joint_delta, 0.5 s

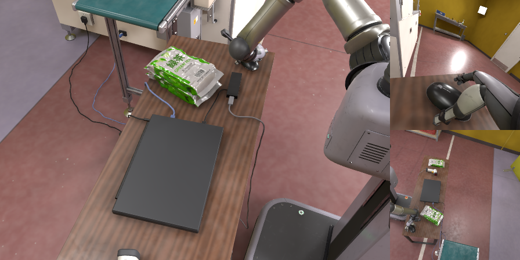R joints 123 42 15 106 79 78 15, 422 -391 18, 31 -34 -89, -66 -75 6, 81, tips 13 -8 104, 20 87 105, 5 87 105, -8 34 56. Torso joints 650. Camera 217 588 858, 24 -57 -79, -92 -39 0

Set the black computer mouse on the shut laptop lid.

R485498502493496492505498t500504501i500497501m500497500r500500500
